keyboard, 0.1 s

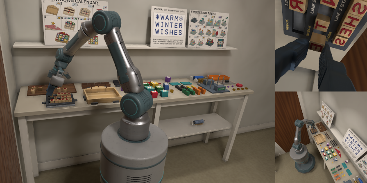R -483 540 1159, -35 93 -14, 37 0 -93, 23. Base. Camera 609, 3 38 92, 100 -9 0

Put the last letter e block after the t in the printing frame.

> a1 f6 x4
